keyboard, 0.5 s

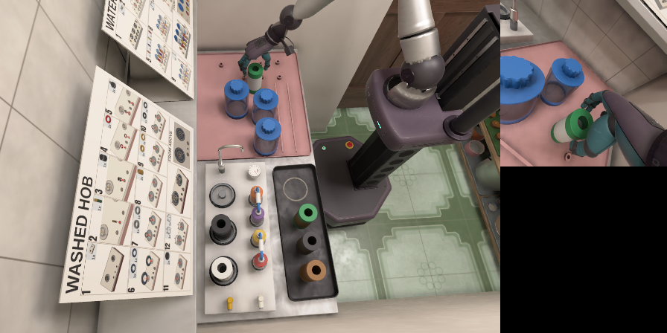R 52 956 797, 0 100 -1, -98 0 -22, 66, tips 15 7 124, 23 89 126, 6 88 125, -10 40 66, -22 39 60. Base. Camera 1881, 3 92 38, 100 -3 0

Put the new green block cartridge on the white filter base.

> f8 x15 thumb 0 3 0 index 0 -6 0 middle 0 -7 0
